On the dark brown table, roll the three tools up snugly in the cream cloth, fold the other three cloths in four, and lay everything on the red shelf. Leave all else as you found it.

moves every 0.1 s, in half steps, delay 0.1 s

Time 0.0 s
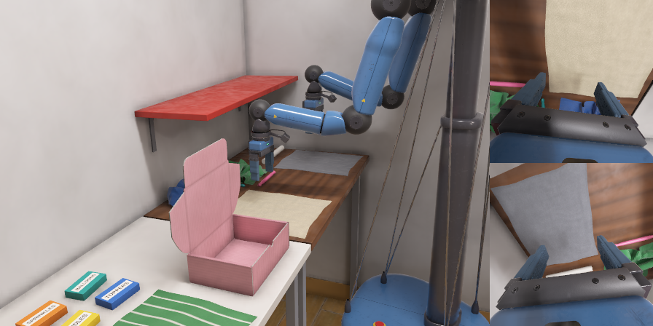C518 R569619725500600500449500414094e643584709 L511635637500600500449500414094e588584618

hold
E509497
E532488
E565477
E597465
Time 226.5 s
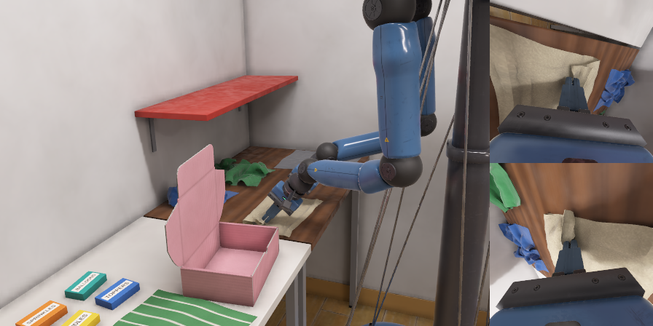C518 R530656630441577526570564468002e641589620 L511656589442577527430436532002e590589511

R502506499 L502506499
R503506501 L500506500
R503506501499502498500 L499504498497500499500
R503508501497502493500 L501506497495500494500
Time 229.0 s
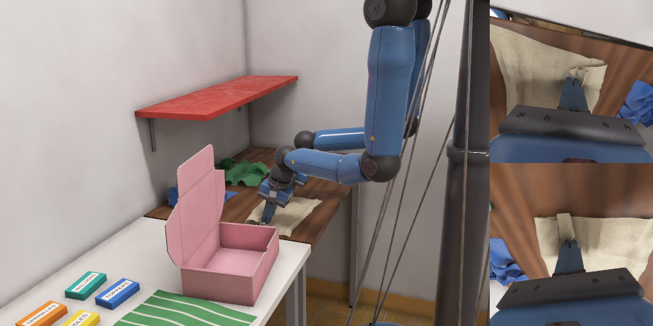C518 R530657630473596512587529460002e624590620 L511658589474596512413471540002e580590524

R499506503492500484500 L497504499493500485500
R500506500493500485500 L499504498493500485500
R500504500495500489500 L500502500494500487500
R501504502496500491500 L498502501496500491500
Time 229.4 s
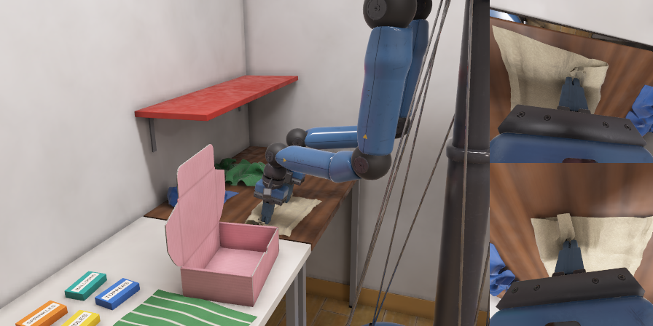C518 R530658630483598507589518459002e618589620 L511658589484598507411482541002e576589528

L497502499497500495500
R501504502500500496500 L499502498
hold
hold
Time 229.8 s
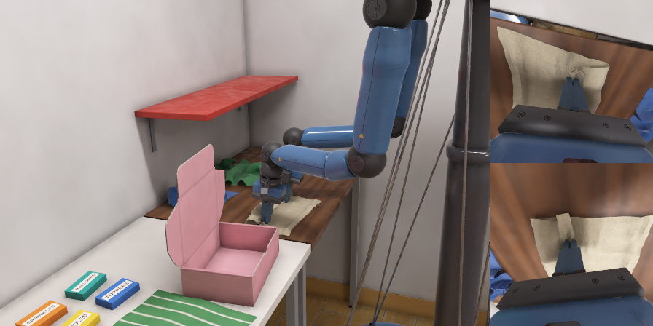C518 R530658630486599506590515459002e617589620 L511658589487599506410486541002e575589529

hold
R500502500 L500500500
R502500499500500500511 L502498499498500501511
R504500500 L501498497
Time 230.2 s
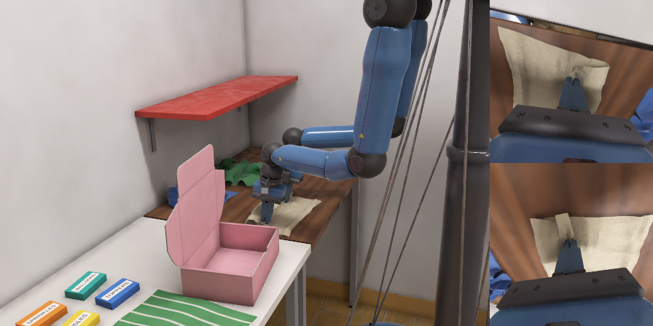C518 R530658630487599506590514459002e617589620 L511658589487599506410486541002e575589529

R504500500 L504498498
R504498500 L505498497
R504498498
L502498499
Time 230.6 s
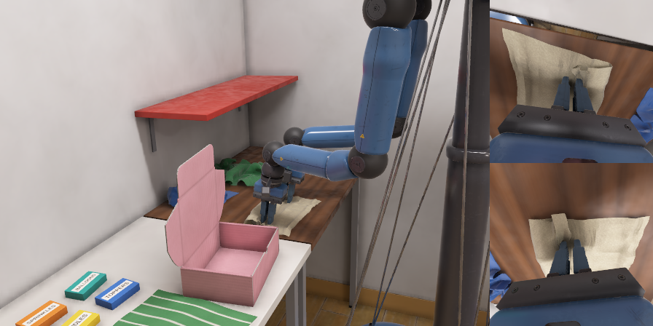C518 R531658630487599506590514459013e618589620 L512657588487599505410486542013e575589529

R502498499 L502498499
R502492499 L502492499
R504486498 L504486498
R504480498 L505480497
